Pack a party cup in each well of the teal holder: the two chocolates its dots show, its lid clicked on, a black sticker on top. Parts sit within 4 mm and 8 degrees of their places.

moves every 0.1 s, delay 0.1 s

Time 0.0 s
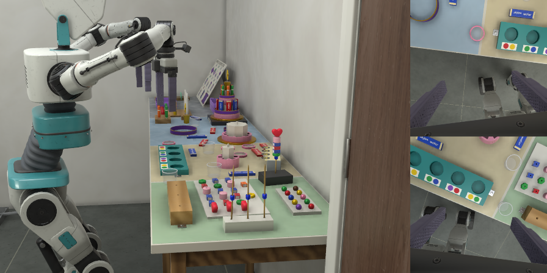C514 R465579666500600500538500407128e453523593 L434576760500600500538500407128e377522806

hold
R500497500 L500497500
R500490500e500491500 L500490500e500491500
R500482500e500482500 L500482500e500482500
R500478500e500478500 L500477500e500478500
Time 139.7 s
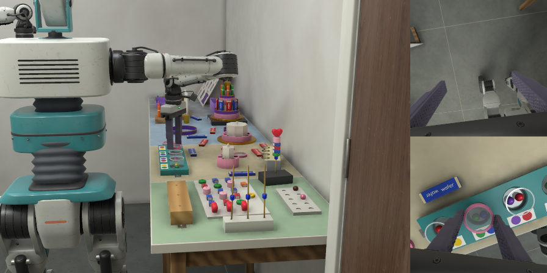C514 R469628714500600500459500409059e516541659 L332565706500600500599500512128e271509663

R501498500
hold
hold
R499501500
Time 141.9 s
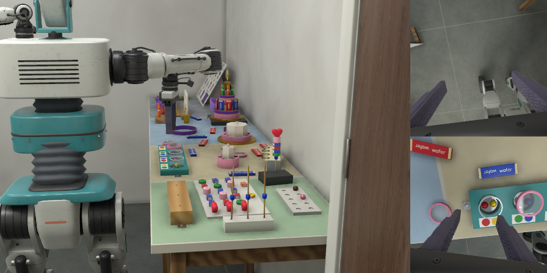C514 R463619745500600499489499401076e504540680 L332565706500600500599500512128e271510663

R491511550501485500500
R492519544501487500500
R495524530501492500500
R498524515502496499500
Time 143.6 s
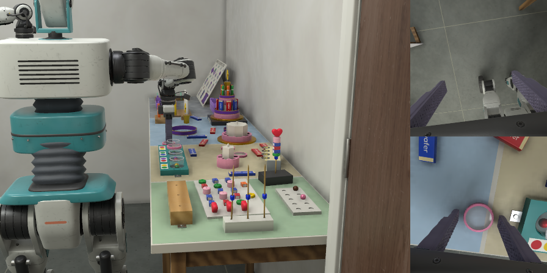C514 R459638767500600500512500401076e480551698 L332565706500600500599500512128e271510663

hold
hold
R500499500500500500478
hold
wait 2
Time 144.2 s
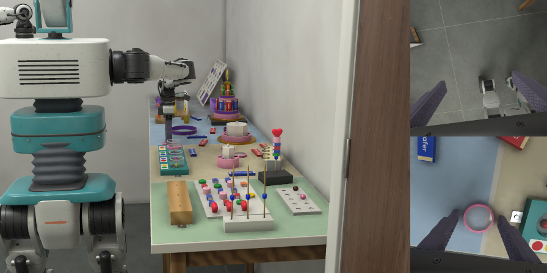C514 R459639767500600500512500401076e479551698 L332565706500600500599500512128e271510663

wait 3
R500500500500500500494
hold
hold
R500488500
R501475499
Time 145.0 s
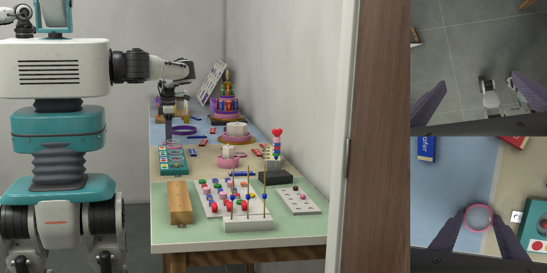C514 R459637767500600500512500401058e480550698 L332565706500600500599500512128e271510663

R502465492
R503463482
R507471468
R510483455
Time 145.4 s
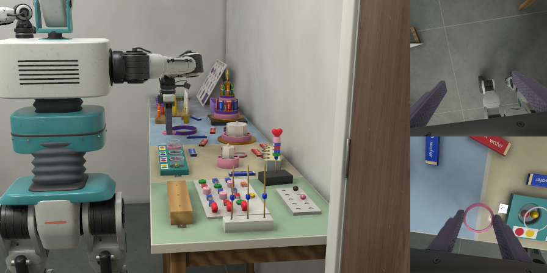C514 R460624762500600501512501401058e487544694 L332565706500600500599500512128e271510663

R512493448
R511500448
R509505457
R506507470e516497480
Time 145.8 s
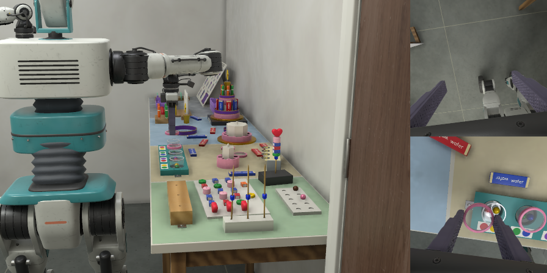C514 R466621739500600501512501401058e506541676 L332565706500600500599500512128e271510663

R503505484
hold
hold
R500501500
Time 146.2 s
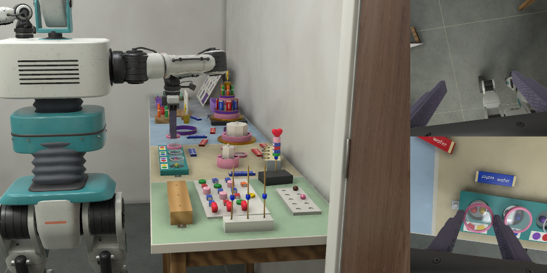C514 R466622735500600500512500401058e508540674 L332565706500600500599500512128e271510663

hold
hold
R500505500
R501510501
R501512501
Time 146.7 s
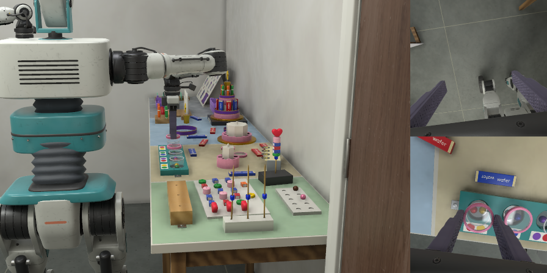C514 R466623735500600500512500401058e508541674 L332565706500600500599500512128e271510663

R500511501
R499511500
R500510500
R500511500
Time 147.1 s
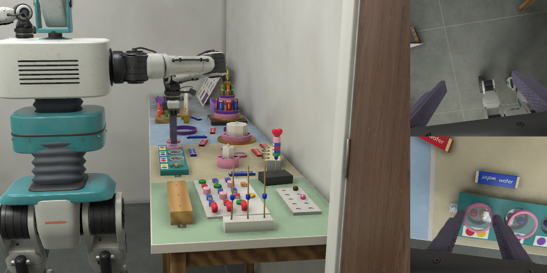C514 R466628735500600500512500401058e507542675 L332565706500600500599500512128e271510663

R500513500
hold
R501507499
R501502499
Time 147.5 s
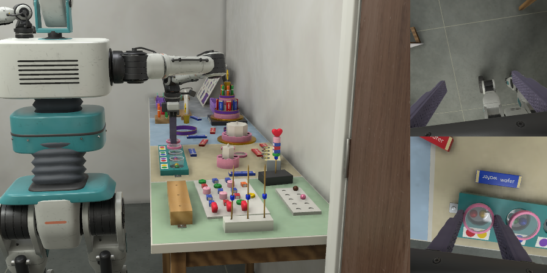C514 R466629736500600500512500401058e507543675 L332565706500600500599500512128e271510663

R501497499500500500492
R501493499
R500490500
hold
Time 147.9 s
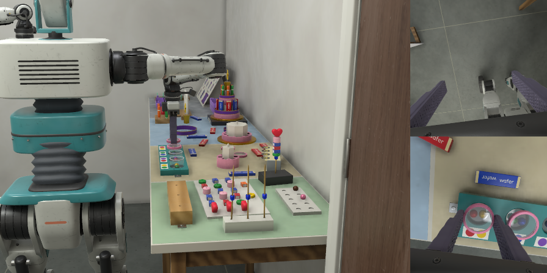C514 R467628735500600500512500401058e508542675 L332565706500600500599500512128e271510663

R500498500
hold
hold
hold
hold
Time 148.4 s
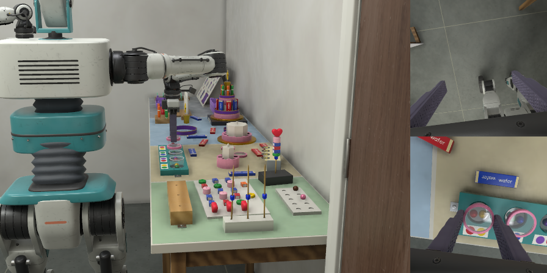C514 R466626735500600500512500401058e508542674 L332565706500600500599500512128e271510663

R500504500
R500507500500500500512
hold
R500502500
hold
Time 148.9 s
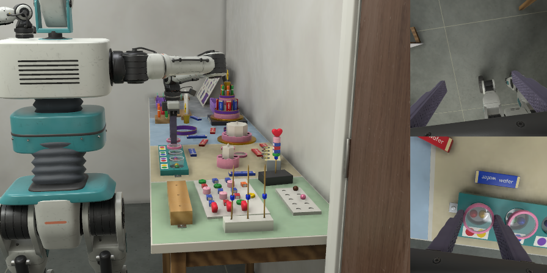C514 R466628735500600500512500401058e508542675 L332565706500600500599500512128e271510663

hold
hold
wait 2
R500491500
R502483500500500500503
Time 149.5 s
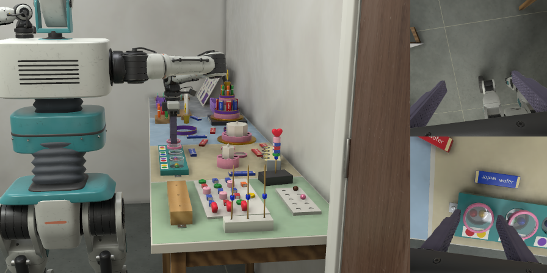C514 R467628735500600500512500401070e508542675 L332565706500600500599500512128e271510663

R512480498
R524483495500500500506
R536489493
R545494492
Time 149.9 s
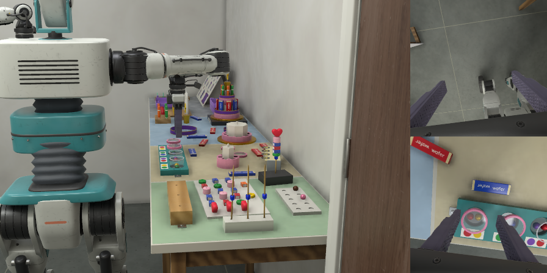C514 R474620734500600501512501401074e510540671 L332565706500600500599500512128e271510663

R549498491
R549500490
R548500490
R548500490
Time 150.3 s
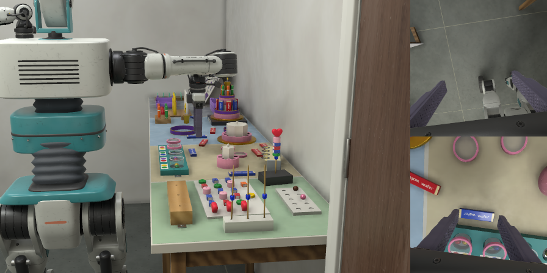C514 R495619730500600500512501401076e516540660 L332565706500600500599500512128e271510663

R548500491
R548501491
R548502491
R548504491
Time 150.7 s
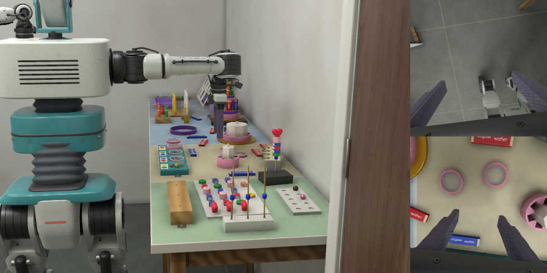C514 R516619726499600500512500401076e519541652 L332565706500600500599500512128e271510663

R544512491
R538520492
R525523496
R512521498
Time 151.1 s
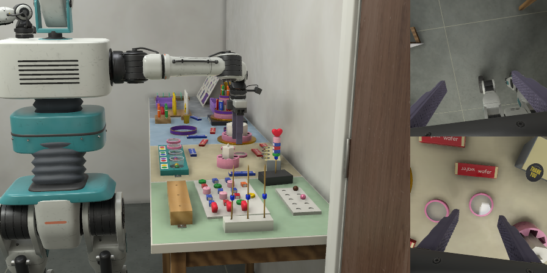C514 R534625722499600500512500401076e519541650 L332565706500600500599500512128e271510663

R504512500
R501504500
hold
hold
R500510499499500500500
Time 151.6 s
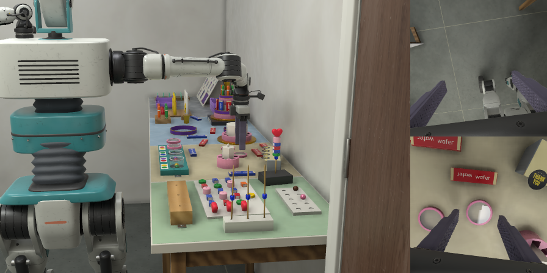C514 R535630722500600500512500401076e519542651 L332565706500600500599500512128e271510663

R500519499
R500519499
R500513500e499499504
R499508500
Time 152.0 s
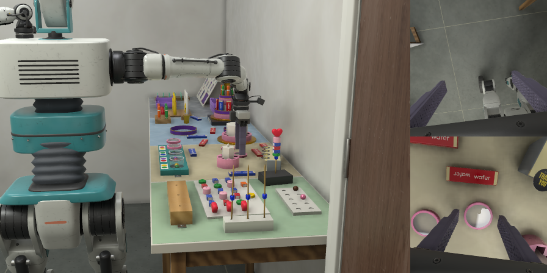C514 R536636722500600499512499401076e518543653 L332565706500600500599500512128e271510663

R500505500
R500504500
R500501500
hold
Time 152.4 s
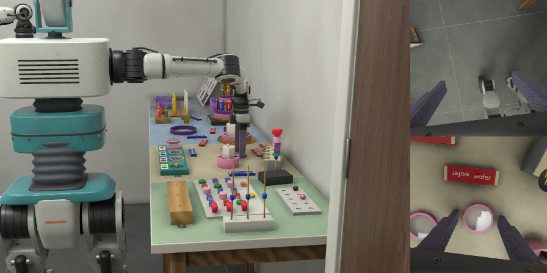C514 R535639721500600499512499401076e518543654 L332565706500600500599500512128e271509663

R500499500500500500478
hold
hold
hold
hold
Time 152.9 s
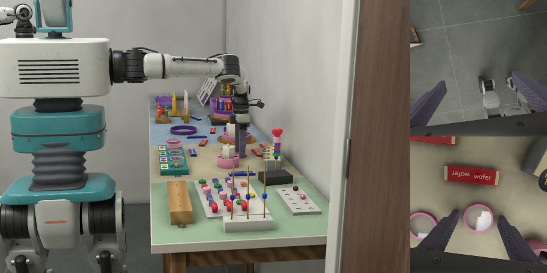C514 R535639721500600499512499401070e518543654 L332565706500600500599500512128e271509663

hold
hold
R500500500500500500494
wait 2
R500488500
R499476500
R495467498
